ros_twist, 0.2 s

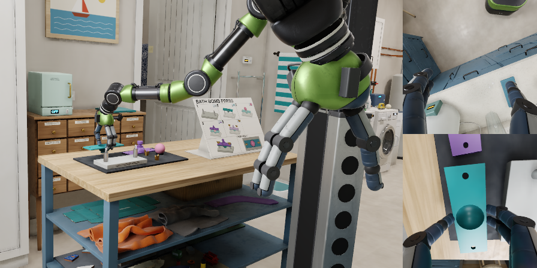R 641 -499 65, 0 -1 -100, -57 82 0, 53, tips 0 -35 145, 12 35 146, -12 35 146. L 404 799 295, 0 0 -100, -100 0 0, 126, tips 0 75 145, 12 -74 147, -12 -74 147. Base. Camera 657 1205 420, -25 -95 -17, -97 24 6

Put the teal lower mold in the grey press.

right_twist: {linear: {x: -0.099, y: 0.162, z: 0.070}, angular: {x: 0.00, y: -0.01, z: -0.10}}
right_gripper: {position: 0.038}
right_thumb: {thumb_x: 0.000, thumb_y: 0.000, thumb_z: 0.000}
right_index: {index_x: 0.000, index_y: 0.000, index_z: 0.000}
right_middle: {middle_x: 0.000, middle_y: 0.000, middle_z: 0.000}
left_twist: {linear: {x: 0.000, y: 0.000, z: 0.000}, angular: {x: 0.00, y: 0.00, z: 0.00}}
left_gripper: {position: 0.126}
left_thumb: {thumb_x: 0.000, thumb_y: 0.000, thumb_z: 0.000}
left_index: {index_x: 0.000, index_y: 0.000, index_z: 0.000}
left_middle: {middle_x: 0.000, middle_y: 0.000, middle_z: 0.000}
cmd_vel: {linear: {x: 0.000, y: 0.000}, angular: {z: 0.00}}
